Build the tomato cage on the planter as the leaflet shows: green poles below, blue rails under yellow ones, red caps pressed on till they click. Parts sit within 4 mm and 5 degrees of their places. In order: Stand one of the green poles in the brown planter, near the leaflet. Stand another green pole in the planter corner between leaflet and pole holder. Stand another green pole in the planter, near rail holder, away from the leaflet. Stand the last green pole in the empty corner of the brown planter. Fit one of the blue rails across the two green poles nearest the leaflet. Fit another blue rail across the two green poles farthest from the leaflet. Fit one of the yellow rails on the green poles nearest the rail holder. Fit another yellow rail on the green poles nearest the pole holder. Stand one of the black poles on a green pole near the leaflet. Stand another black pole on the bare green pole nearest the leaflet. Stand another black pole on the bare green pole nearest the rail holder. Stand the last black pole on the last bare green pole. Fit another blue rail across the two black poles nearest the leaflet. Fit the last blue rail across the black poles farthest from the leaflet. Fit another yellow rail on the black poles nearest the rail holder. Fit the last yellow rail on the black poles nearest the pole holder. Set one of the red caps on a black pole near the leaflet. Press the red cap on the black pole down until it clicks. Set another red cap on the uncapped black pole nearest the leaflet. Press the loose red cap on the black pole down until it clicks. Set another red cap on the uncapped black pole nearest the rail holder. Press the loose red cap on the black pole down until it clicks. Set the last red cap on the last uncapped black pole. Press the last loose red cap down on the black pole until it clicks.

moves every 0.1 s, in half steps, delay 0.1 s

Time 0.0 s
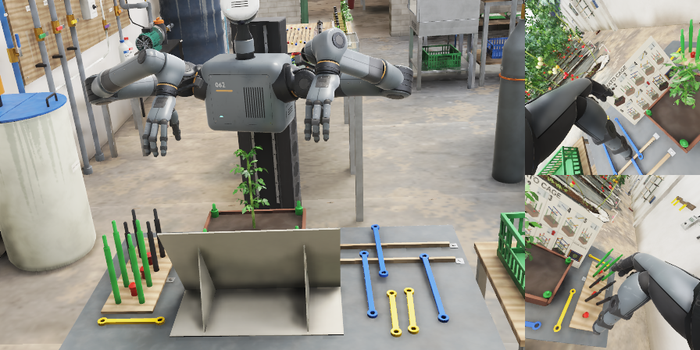C524 R422639635500600499469499405096t517487622i529606624m506607625r482607621e359615709 L528625602500600501531499595096t517513622i529394623m506393625r482393621e594620680

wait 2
R504500502500500497500
R508502504501502492500
R512504505502506483500
R518504506502508477500e493502511
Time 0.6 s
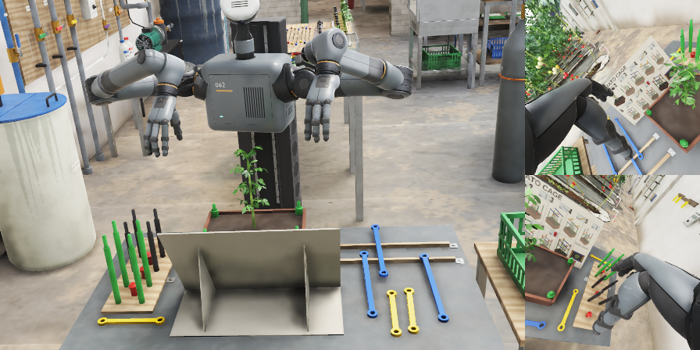C524 R424640636504600500468501405096t517487622i529606624m506607625r482607621e359616709 L528625602500600501531499595096t517513622i529394623m506393625r482393621e594620680

R522504508503508472500e495500512
R529502510505510468500e495506509
R533500512507514461500e493508514
R537496514509518454500e490510519
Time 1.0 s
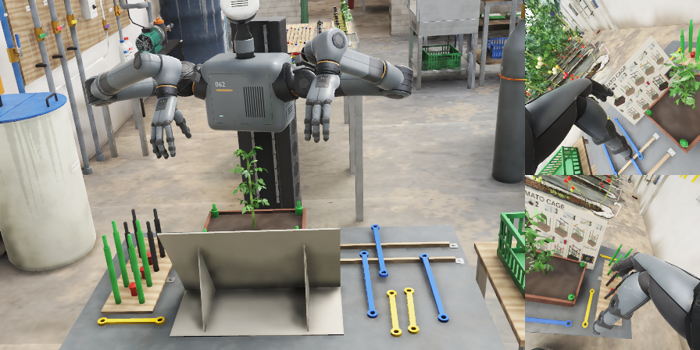C524 R430640638526597501462511408096t517487622i529606623m506607625r482607621e358617711 L528625602500600501531499595096t517513622i529394623m506393625r482393621e594620680

R538490515511522447500e489514522
R541482515514526442500e489514522
R541476515519530438500e489510525
R540466514524532431500e489514525
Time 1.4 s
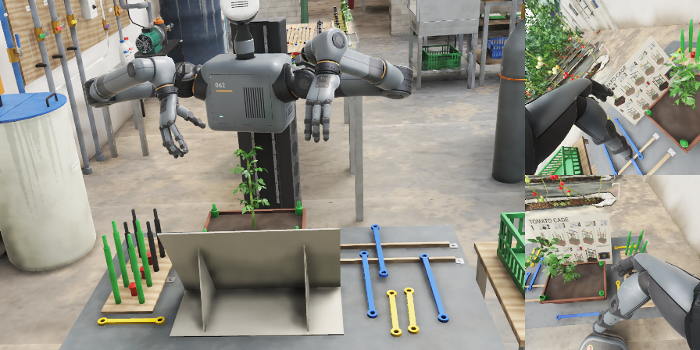C524 R440637641563578501456536417096t517487622i529606623m506607625r482607621e356619715 L528625602500600501531499595096t517513622i529394623m506393625r482393621e594620680

R535458510528536427500e489514527
R528450506535540422500e489510530
R524442501541542417500e490512529
R519438495547544412500e492516528
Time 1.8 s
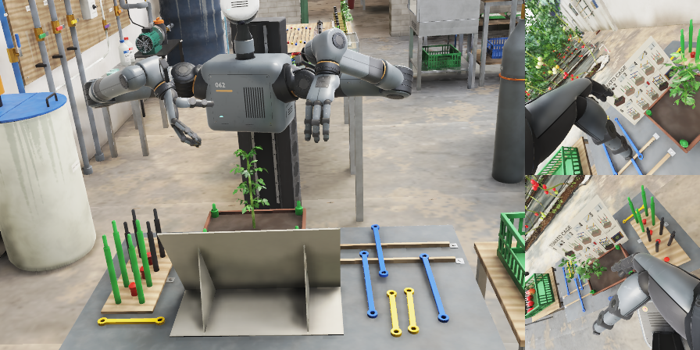C524 R449626642594533490468575442096t517487622i529606623m506607625r482607621e354622721 L528625602500600501531499595096t517513622i529394623m506393625r482393621e594620680

R517440486553546407500e493518526
R517452476555544406500e495520519
R516470472553538410500e499524511
R516488469552534416500e503530500
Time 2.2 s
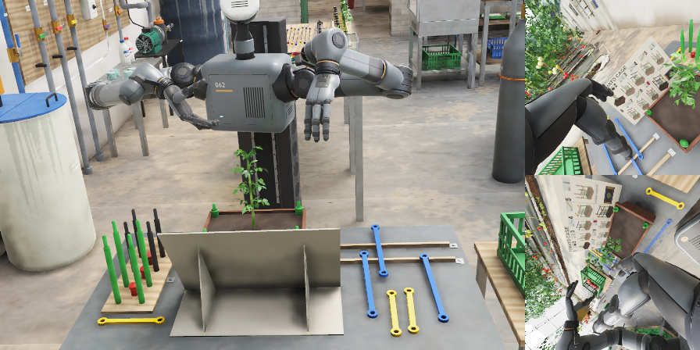C524 R452612638588475460518596479096t517487622i529606623m506607625r482607621e352625726 L528625602500600501531499595096t517513622i529394623m506393625r482393621e594620680

R512502467550532420500e505530496
R504518463553534420500e505532496
R492534462559536420500
R482550463563540422500
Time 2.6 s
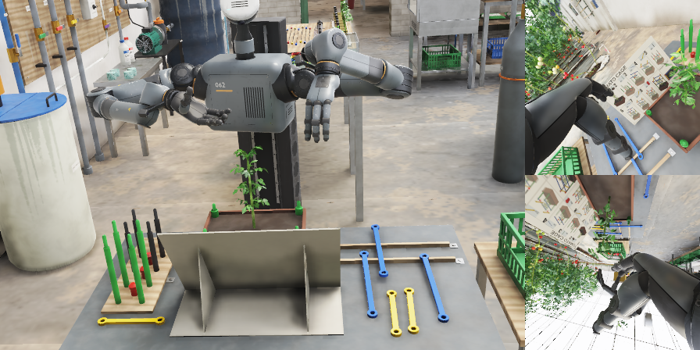C524 R452612628550454427570571503096t517487622i529606623m506607625r482607621e353631726 L528625602500600501531499595096t517513622i529394623m506393625r482393621e594620680

R474564465564542424500
R469564469564544427500
R473544473560540438500e506506485
R484502477544526459500e507484474
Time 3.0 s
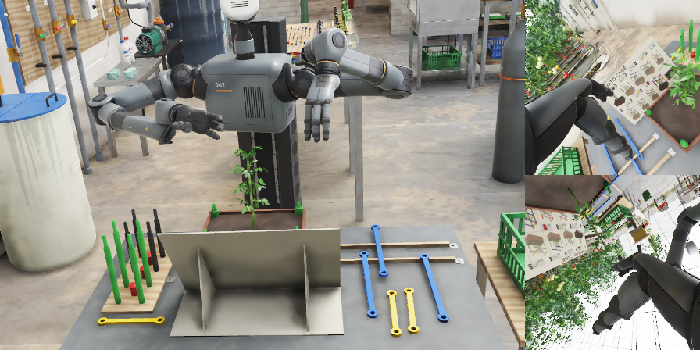C524 R445626620502481402598520498096t517487622i529606623m506607625r482607621e354637725 L528625602500600501531499595096t517513622i529394623m506393625r482393621e594620680

R500462482526512481500e505464468
R510438487516504494500e503456469
R509432492513500497500e506454472
R491426492513504494500e500454487
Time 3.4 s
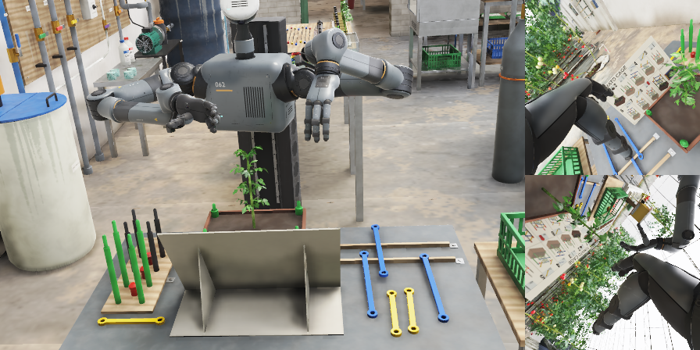C524 R444618616492501400599506492096t517487622i529606623m506607625r482607621e355631719 L528625602500600501531499595096t517513622i529394623m506393625r482393621e594620680

R457418492514514489500e497460500
R420408494516526482500e493472516 Le500502500
R399410503515530477500e489482527
R398416514514528476500e487486534
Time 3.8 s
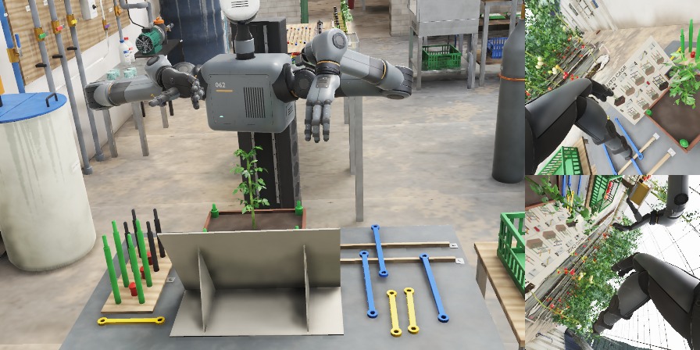C524 R432599615480513403598497479096t517487622i529606623m506607625r482607621e354623719 L528625602500600501531499595096t517513622i529394623m506393625r482393621e594620680

R404426528517526476500e488488536
R408444537523528471500e488486539
R409472547534532459500e492482543
R412506554546540446500e491478552
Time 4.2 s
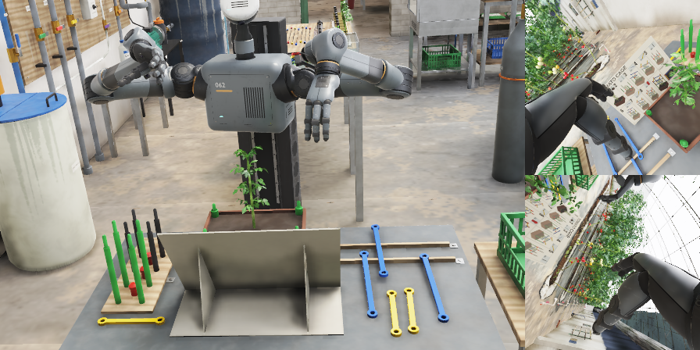C524 R410586622466533412589481459096t517487622i529606623m506607625r482607621e352620727 L528625602500600501531499595096t517513622i529394623m506393625r482393621e594620680

R423530558553546441500e494472552
R439538558550548441500e497472549
R453536557546546446500
R462532555542544453500
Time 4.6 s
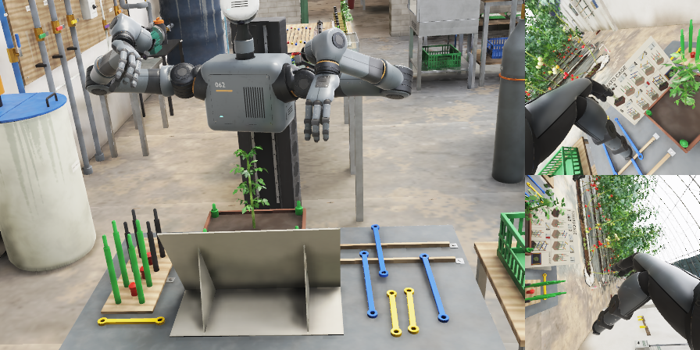C524 R395594636467575443558469425096t517487622i529606623m506607625r482607621e351615739 L528625602500600501531499595096t517513622i529394623m506393625r482393621e594620680

R469526554537544459500
R478522552532542466500
R484518550529538469500
R487514544524534472500
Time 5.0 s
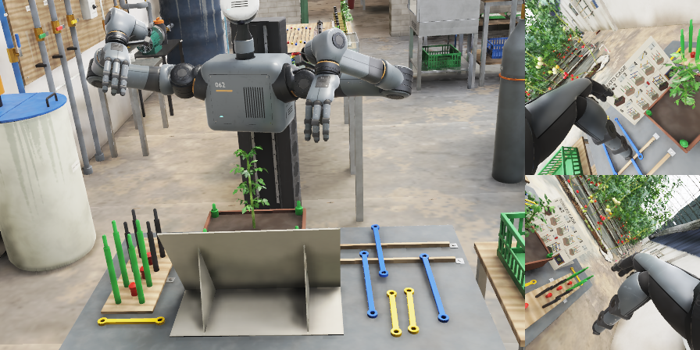C524 R390600648481595474523479405096t517487622i529606623m506607625r482607621e351610746 L528625602500600501531499595096t517513622i529394623m506393625r482393621e594620680

R489512540522532477500
R492508538519530482500
R495506532517524486500
R496504527514520489500
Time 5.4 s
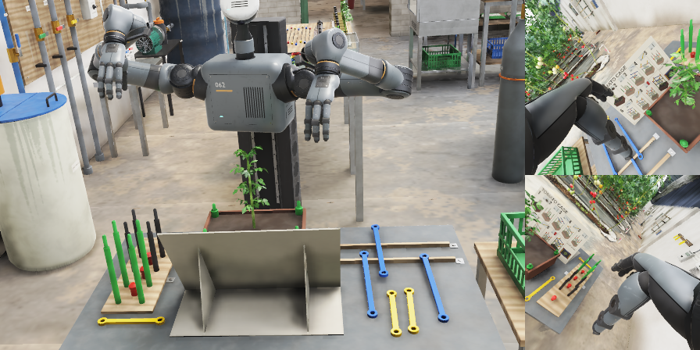C524 R388603658494599492497492400096t517487622i529606623m506607625r482607621e352607751 L528625602500600501531499595096t517513622i529394623m506393625r482393621e594620680

R497502521511516491500
R498502517508512494500
R500502510505506496500
hold
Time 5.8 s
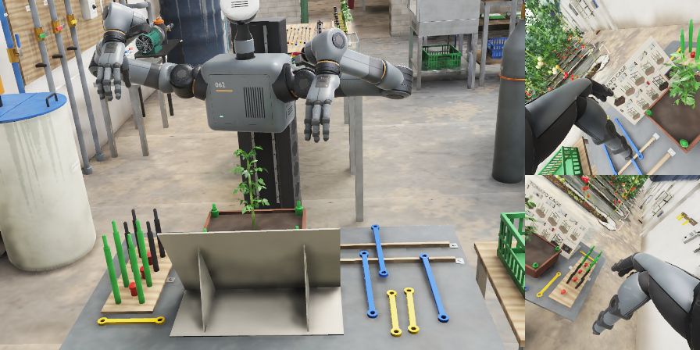C524 R388603662500600499486499401096t517487622i529606623m506607625r482607621e353605753 L528625602500600501531499595096t517513622i529394623m506393625r482393621e594620680

hold
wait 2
Rr501490501
Rr504458495
Rr505437468
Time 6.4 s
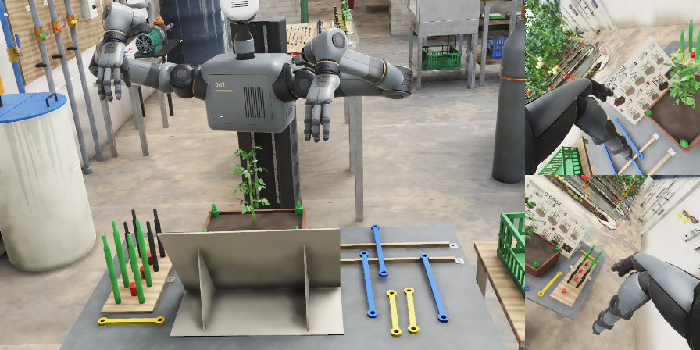C524 R388604662500600500486500401096t517487622i529606623m506607625r483600622e353604753 L528625602500600501531499595096t517513622i529394623m506393625r482393621e594620680

Rr504448449
Rr501476454
hold
Rr500500492
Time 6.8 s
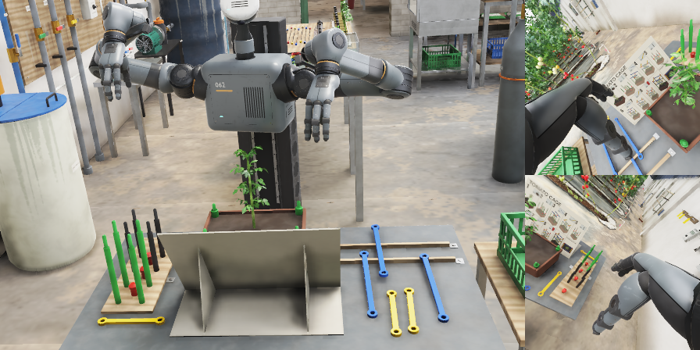C524 R388604662500600500486500401096t517487622i529606623m506607625r487540572e353604753 L528625602500600501531499595096t517513622i529394623m506393625r482393621e594620680

Rr500500497
B499500504
B498500515
B495500530
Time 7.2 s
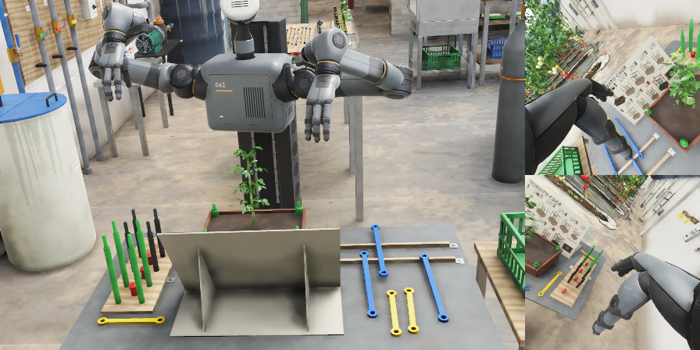C524 R389604662500600500487500401096t517487622i529606623m506607625r487540567e353604753 L528625603500600501530499595096t517513622i529394623m506393625r482393621e594620680

R503500500 L504500502 B493500546
R506498501 B491500558
B490499566
R502500499 L501498502 B488499571
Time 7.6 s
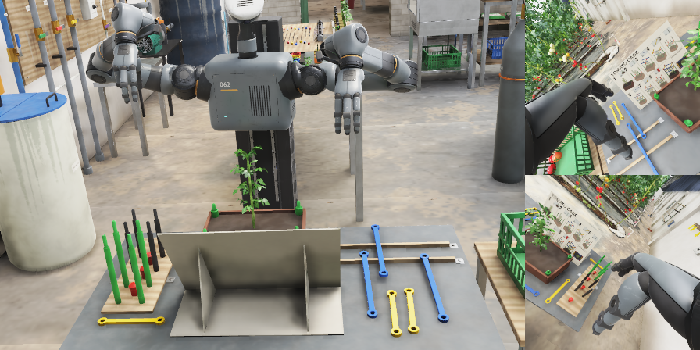C524 R403604653500600500501500400096t517487622i529606623m506607625r487540567e354604740 L550625614500600501516499599096t517513622i529394623m506393625r482393621e602621697

L501498502 B488499573
B488499573
B489499570
B490499563
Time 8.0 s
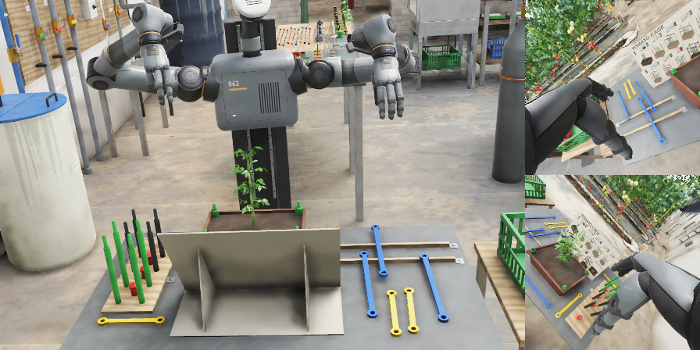C524 R427604643500600500523500403096t517487622i529606623m506607625r487540567e360604717 L578625637500600501494499600096t517513622i529394623m506393625r482393621e611621729

B491499552
R497500500 L497500500 B493500540
R496500501 B496500526
L497500497 B498500512
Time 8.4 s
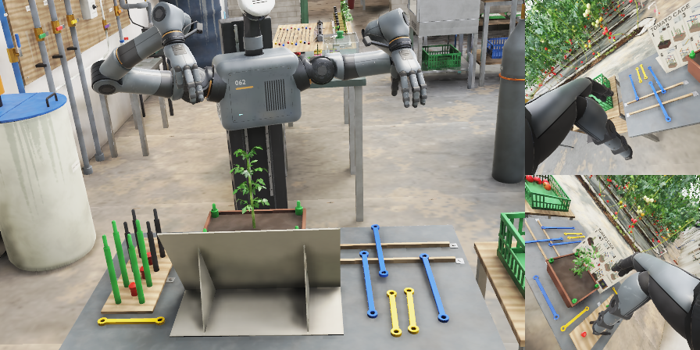C524 R444603639500600500537500407096t517487622i529606623m506607625r487540567e367604701 L595625657499600500479500598096t517513622i529394623m506393625r482393621e613621755

R497502497 L498500494
hold
R498500501
L498500501
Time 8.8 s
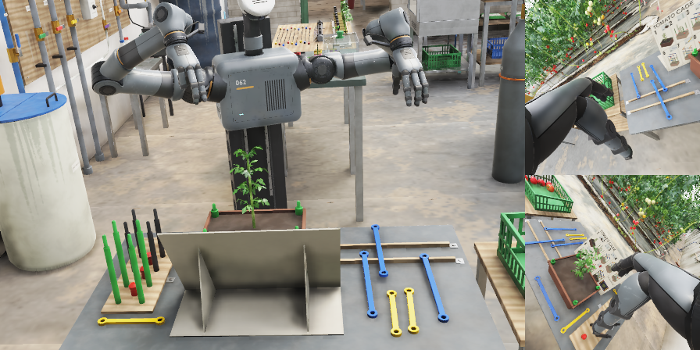C524 R445604639500600500538500408096t517487622i529606623m506607625r487540567e368604700 L595625657500600500478499598096t517513622i529394623m506393625r482393621e613620758

hold
hold
hold
R492510491t500504501i500496501m500496500
R485520479t500510502i499491501m500490500
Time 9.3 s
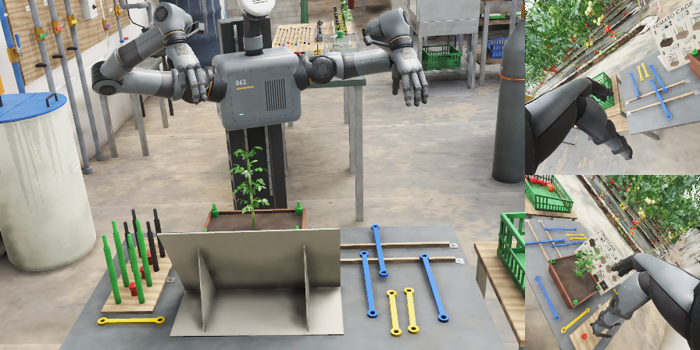C524 R445604639500600500538500408096t517487622i529606623m506607625r487540567e368605700 L595625657500600500478499598096t517513622i529394623m506393625r482393621e613620758

R480528470500498500500t500511501i499489501m500488500
R476532465t500512501i499488500m500488500
R474540459499498498500t500512500i499488500m500488500
R470544455497498500500t500512500i499489500m500488500
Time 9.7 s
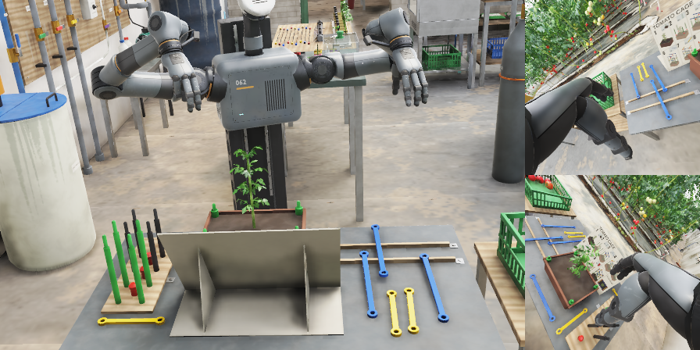C524 R441609633500600500539500408079t517499624i528594625m506595625r487540567e367609700 L595625657499600500478499598096t517513622i529394623m506393625r482393621e613620758

R469544453497498500500t500511500i499488500m500488500
R468546451t500511500i499488500m500488500
R468546451499498498500t500510500i499488500m500488500
R466546453497498500500t500509500i500495500m500493500
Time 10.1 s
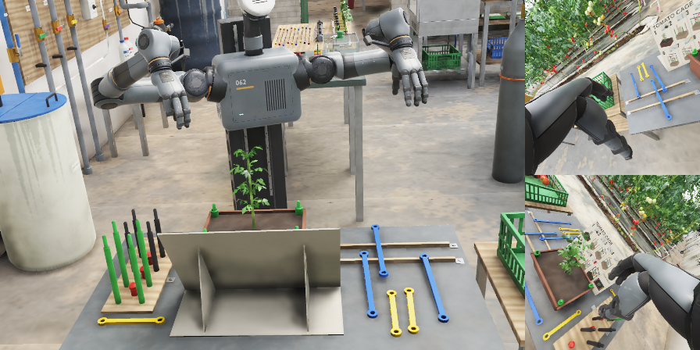C524 R434619623501600499540499408050t517513624i526578625m506580625r487540567e366617699 L595625657499600500478499598096t517513622i529394623m506393625r482393621e613620758

R468546451497498500500t500508500i500495500m500495500
R468546451t500503500m500496500
R468548451t499500500i500499500m500499500
R468546451497498500500t500508498i500495499m500495499r500500499
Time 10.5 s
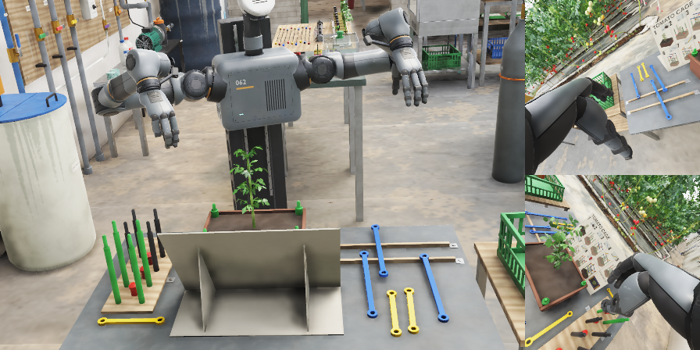C524 R426629612501600498541498409032t517522624i526571625m506571625r487540567e366623699 L595625657499600500478499598096t517513622i529394623m506393625r482393621e613620758

R468546451t500502500i500499500m500499500
R469546453497498500500t501506499i500496499m500497499
R469546453497498500500t500498500i500502500m500501500
R469548453t500498500r500500501
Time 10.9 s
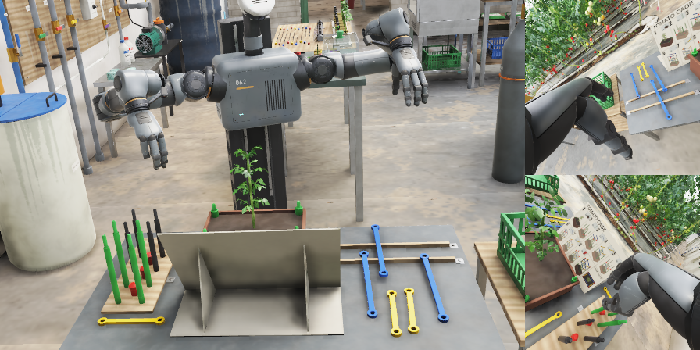C524 R419640601502600497543496410026t517526623i525568624m506568624r487540566e367628697 L595625657500600500478500598096t517513622i529394623m506393625r482393621e613620758

R469548453499498498500
R467550454
R469550456497498500500
R472552456
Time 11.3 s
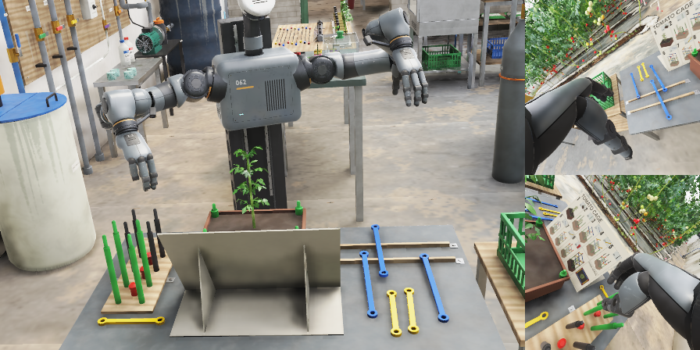C524 R412651591502600496544496410029t517524623i526570624m506569624r487540567e369633694 L595625657500600500478499598096t517513622i529394623m506393625r482393621e613620758

R475554461497498500500
R479558468
R486560483
R495558494
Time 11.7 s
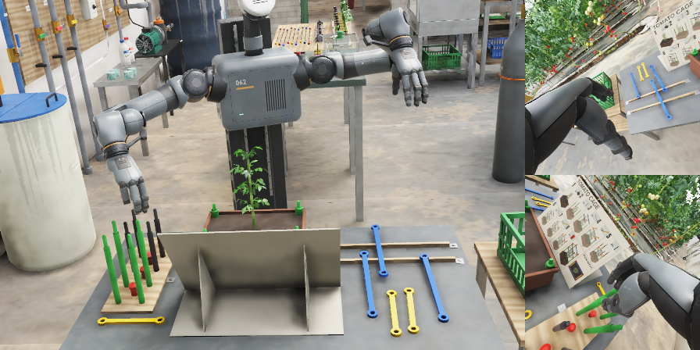C524 R406663583503600495545495411029t517524623i526570624m506569624r487540567e372638690 L595625657500600500478499598096t517513622i529394623m506393625r482393621e613620758

R500552500
R500546500
R500536500
R498528501
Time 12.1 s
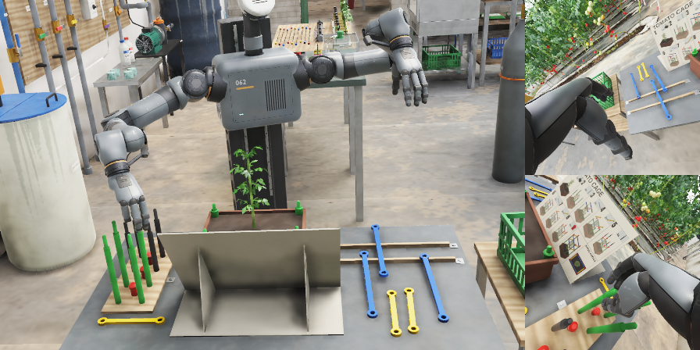C524 R406674582502600495545494411029t517524623i526570624m506569624r487540567e373643691 L595625657500600500478499598096t517513622i529394623m506393625r482393621e613620758

R501516502
hold
hold
hold
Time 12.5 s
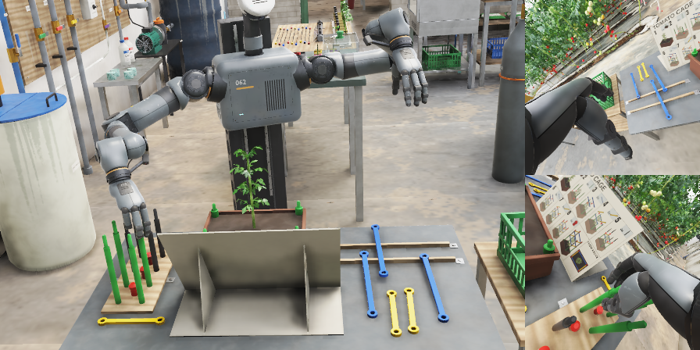C524 R405678582502600495545494411029t517524623i526570624m506569624r487540567e373644692 L595625657500600500478499598096t517513622i529394623m506393625r482393621e613620758

hold
R497520500499500498500t500504500i500496500m500496500
R497536500
R497530500t500504500i500496500m500496500
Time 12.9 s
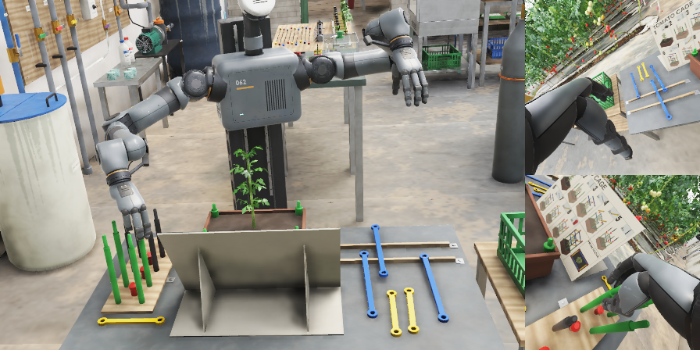C524 R405681582503600494545494411025t517526623i525568624m506567624r487540567e373645692 L595625658500600500478499598096t517513622i529394623m506393625r482393621e613620758

Rt500503500i500496500m500496500
Rt500503500i500496500m500496500
Ri500496500m500496500
Rt500503500i500496500m500496500
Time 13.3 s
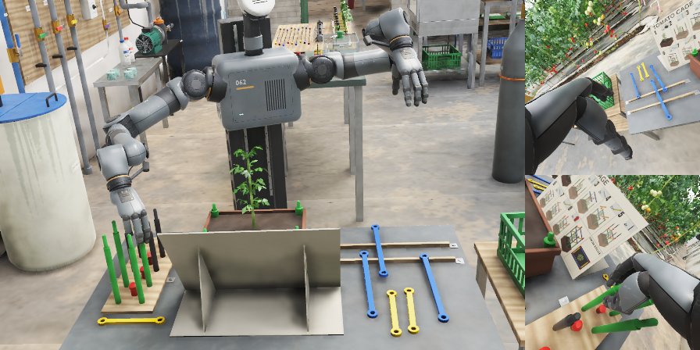C524 R405684582503600494545494411016t517530623i525563624m506562624r487540567e374646692 L595625657500600500478499598096t517513622i529394623m506393625r482393621e613620758

Rt500503500i500496500m500496500
Rt500503500i500496500m500496500
Rt500501500i500496500m500495500
Rt500499500i500495500m500501500
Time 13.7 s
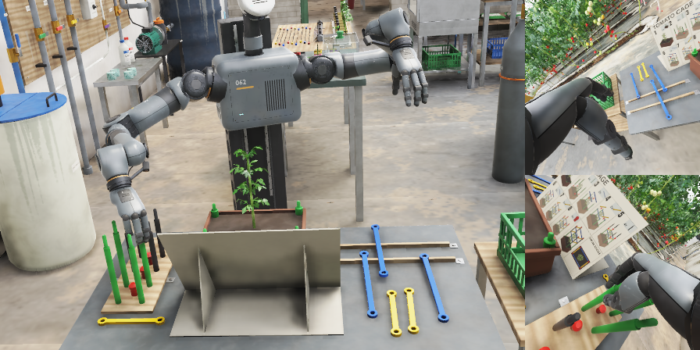C524 R405684582503600494545494411010t517532623i525559625m506558625r487540567e374646692 L595625657500600500478499598096t517513622i529394623m506393625r482393621e613620758

R500498500t500501500i500499500m500499500
R500490500t501514496i500496498m500495497r500500498
R500478500t502524492i499492496m500489495r500500497
R500466500t502520493m500491495
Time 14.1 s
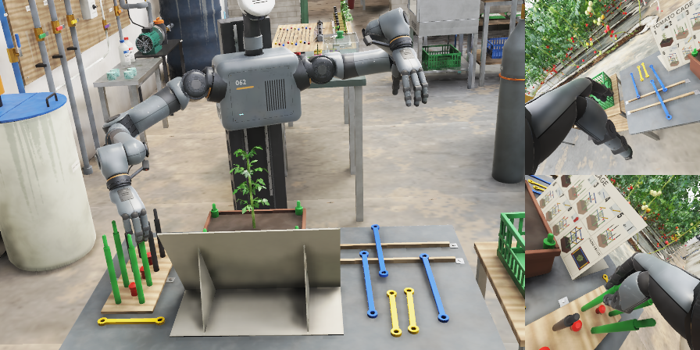C524 R405682582503600494545494411008t517533623i524557624m506557624r487540566e373646692 L595625657500600500478499598096t517513622i529394623m506393625r482393621e613620758

R500462500t502521492i499490496m500489495r500500497
R500474500r500500497
Rr500500497
Rr500500497
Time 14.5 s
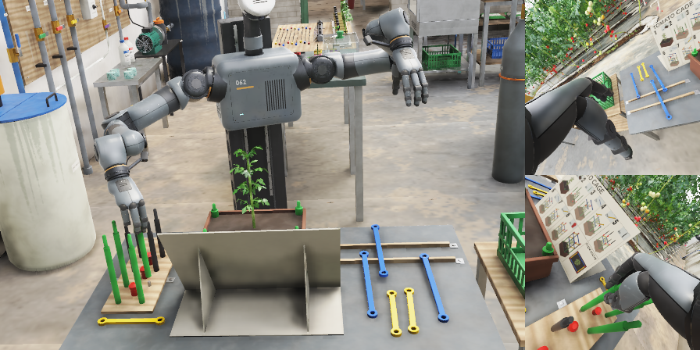C524 R405676582503600494545494411006t517535623i524557624m506557624r487540562e373644692 L595625658500600500478499598096t517513622i529394623m506393625r482393621e613620758

hold
R503496500r500500497
R508482501500502500500
R518464500500506500500
R538452502500508500500r500501499
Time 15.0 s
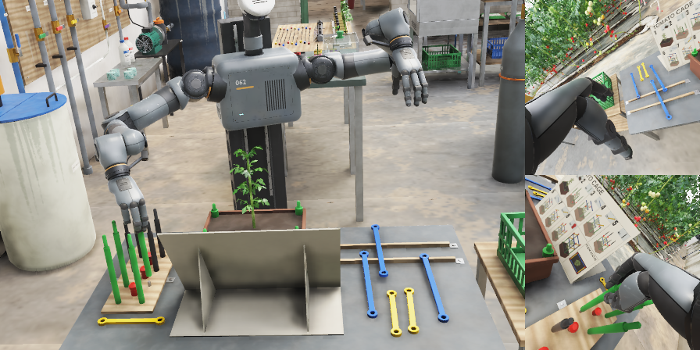C524 R406675582503600494544494411006t517535623i524557624m506557624r487540559e373643691 L595625657500600500478499598096t517513622i529394623m506393625r482393621e613620758

R559448506501510502500
R579444505500512503500
R591446503500514500500t502523491i499489496m500487494r500501499e519486469
R596448504500514500500t503525489i499487495m500486493
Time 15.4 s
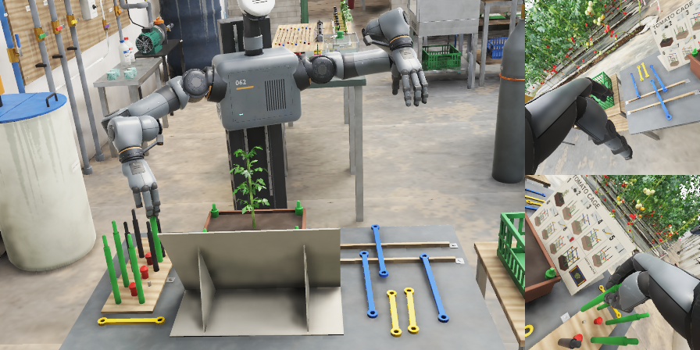C524 R418663582502600494538494408006t517535623i524557624m506557624r487541558e375641688 L595625657500600500478499598096t517513622i529394623m506393625r482393621e613620758

R598450505500514500500t503528487i499485494m500485492r500501499
R599454507500514500500
R600454505499514498500
R600456505497514500500r500501500
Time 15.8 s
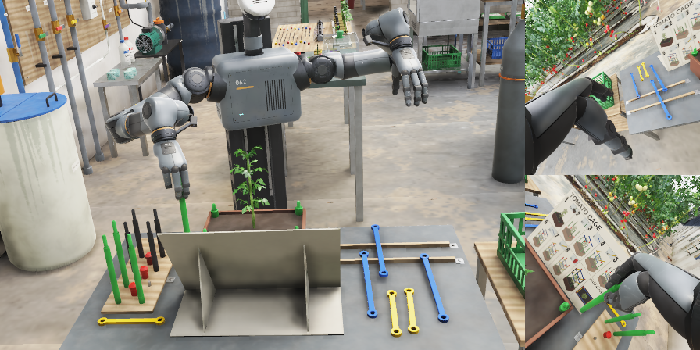C524 R439653583502600494527494404005t517535623i524557624m506557624r486542557e382639678 L595625657500600500478499598096t517513622i529394623m506393625r482393621e613620758

R599456507498512501500
R600456505500512500500
R599456504500514500500
R599456504500514500500
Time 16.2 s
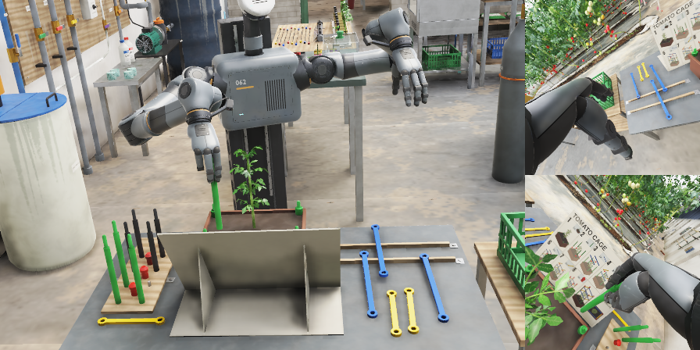C524 R461643584501600494518493402005t517535623i524557624m506557624r486543556e396637666 L595625657500600500478499598096t517513622i529394623m506393625r482393621e613620758

R600456505498514501500t503524489i499487494m500486492
R599458507498514501500t503526489i499486494m500485492
R600460505499514498500t503527488i499485494
R603462506499512498500t503525490i499487495m500486493e593460478
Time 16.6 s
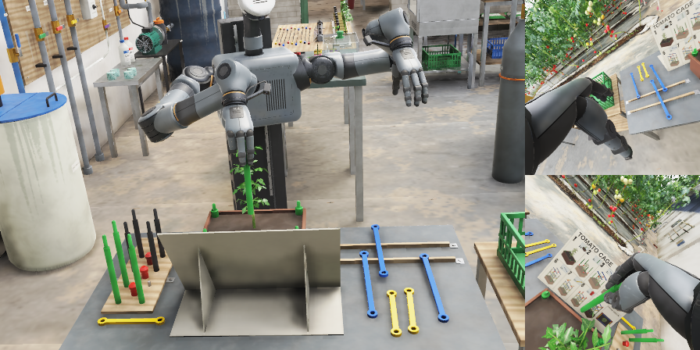C524 R483634585500600494507494400005t517535623i524556624m506557624r486543556e414631657 L595625657500600501478499598096t517513622i529394623m506393625r482393621e613620758

R600468505498512501500t502519493i499490496m500489495e591458487
R588486506498512501500t502520492m500488494e583470494
R568506504499510498500t502524490i499488495m500487493e561486499
R537526501499506498500t502523491i499489495
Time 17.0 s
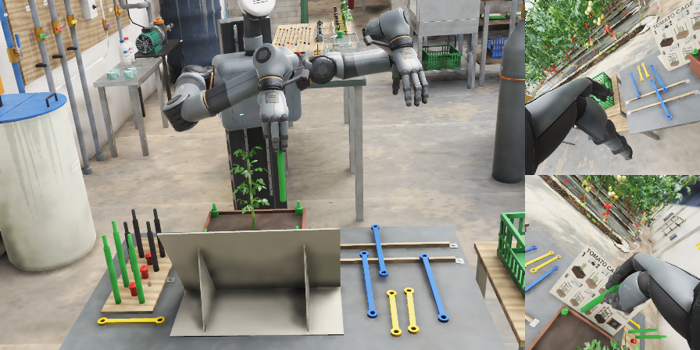C524 R505628586499600493497493400006t517534623i524556624m506557624r486543556e434623654 L595625657500600500478499598096t517513622i529394623m506393625r482393621e613620758

R510536500t502521492m500488494
R497528500t502519493i499490496m500489494
hold
Rm500489495
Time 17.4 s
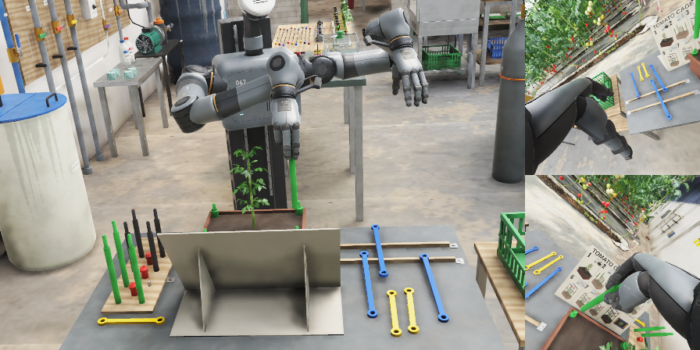C524 R509633586499600493495493400006t517534623i524556624m506557624r486543556e438625654 L595625657500600501478499598096t517513622i529394623m506393625r482393621e613620758

R501498502
hold
hold
hold
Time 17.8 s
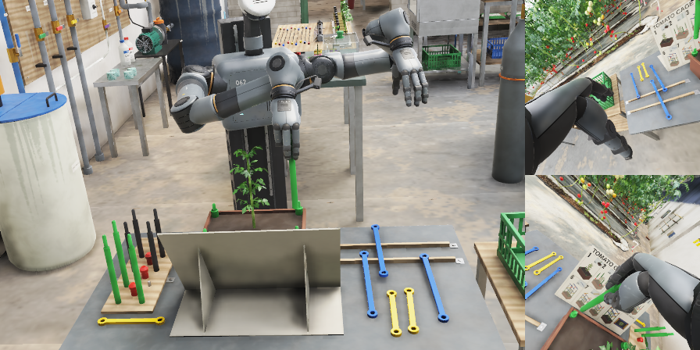C524 R510633586499600493495493400006t517534623i524557624m506557624r486543556e437625654 L595625657499600500478499598096t517513622i529394623m506393625r482393621e613620758

R501524502
R501548502
R500554500
R500544500
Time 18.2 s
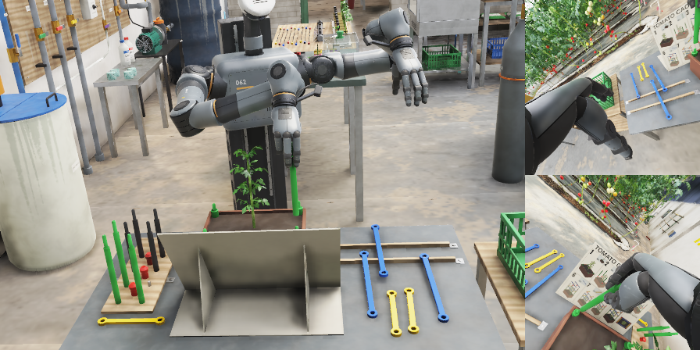C524 R510640586499600493495493400006t517534623i524557624m506557624r486543556e437628654 L595625657499600500478499598096t517513622i529394623m506393625r482393621e613620758

R498532501
R500522503
R500514500
R500514500
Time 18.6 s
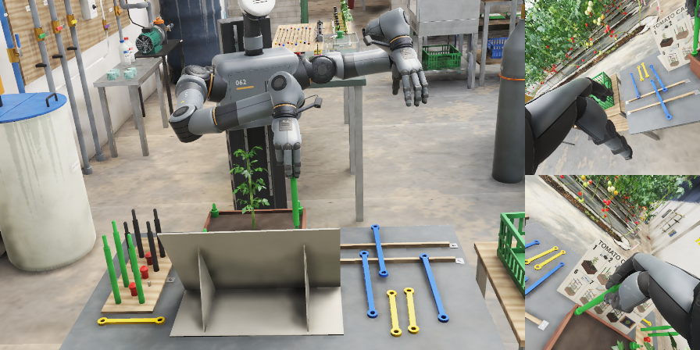C524 R510647586499600493495493400006t517534623i524557624m506557624r486543556e435633655 L595625657500600500478499598096t517513622i529394623m506393625r482393621e613620758

R500516500
R500518500
R500520500
R500522500
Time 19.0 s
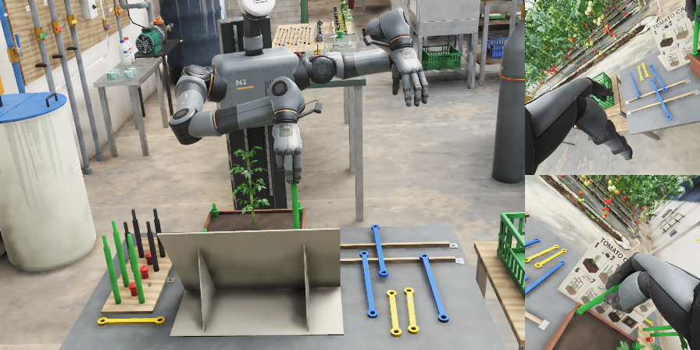C524 R510650586499600493495493400006t517534623i524557624m506557624r486543556e435634655 L595625657500600500478499598096t517513622i529394623m506393625r482393621e613620758

R498514501
hold
R500504500t502522491i499489495m500487493
Rt502525490i499487495m500486493
Rt502520492i499490496m500489494
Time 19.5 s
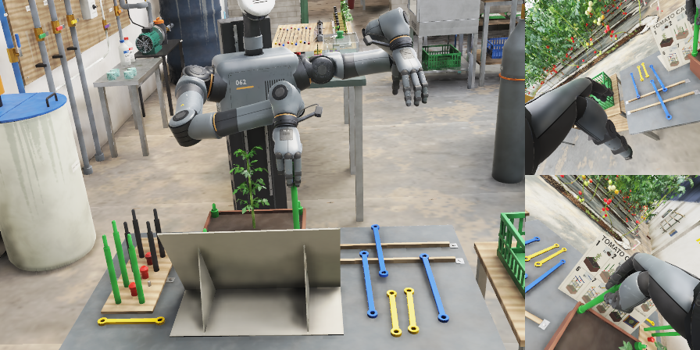C524 R510652586499600493495493400006t517534623i524556624m506557624r486543556e434636655 L595625658500600500478500598096t517513622i529394623m506393625r482393621e613620758

Rt501507498i500497499m500496498
R500502500t500499500i500501500m500501500
Rt500499500i500502500m500501500
Rt500498500i500502500m500502500
Rt500498500i500502500m500502500
Rt500495500i501506500m500508500r500499502
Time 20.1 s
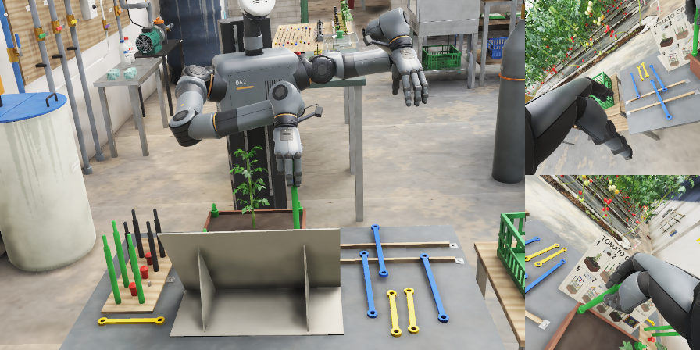C524 R510653586499600493495493400010t517532623i525559624m506559624r486543556e434636655 L595625657499600500478499598096t517513622i529394623m506393625r482393621e613620758

Rt500491500i501510500m500511500r500499505
Rt500493500m500509500r500499505
Rt500496500m500504500r500499505
Rr500499505
